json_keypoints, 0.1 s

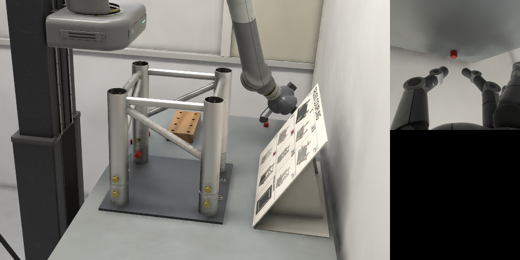R 669 404 62, 64 40 -65, -49 87 5, 31, tips 0 -28 176, 30 125 157, 0 26 179, -30 125 157. Base. Camera 512 -1360 775, -12 91 -41, 99 14 4
{"arm": {"points": [591.8, 356.1, 140.4, 681.5, 382.4, 61.0, 656.4, 426.4, 63.4], "thumb": [0.0, -27.7, 176.2], "index": [30.3, 124.6, 156.8], "middle": [0.0, 26.3, 178.6], "ring": [-30.3, 124.7, 156.9]}, "base": [0.0, 0.0, 0.000]}

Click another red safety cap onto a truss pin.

{"arm": {"points": [593.1, 356.4, 125.0, 684.0, 383.1, 47.1, 658.6, 426.9, 49.0], "thumb": [0.0, -27.8, 176.1], "index": [30.3, 124.3, 157.8], "middle": [0.0, 26.4, 178.6], "ring": [-30.3, 124.3, 157.4]}, "base": [0.1, 0.0, 0.000]}
